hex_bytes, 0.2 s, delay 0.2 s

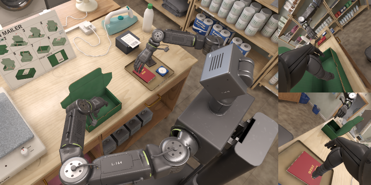R 115 984 844, 0 100 0, -67 0 -74, 81, tips 13 -11 103, 18 87 105, 3 90 105, -11 90 102, -24 88 86. L -102 966 537, 7 99 13, -60 14 -78, 40, tips 12 -3 105, 13 -75 105, 5 -37 62, -8 -34 55, -18 -33 50. Base. Camera 1945, 7 83 56, 100 -9 0

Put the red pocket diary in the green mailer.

7F57F18748008008000008008008008008008008008008008008008008008008006E89D77B986579B74880C800800800800800800800800800800800800800800800800800800
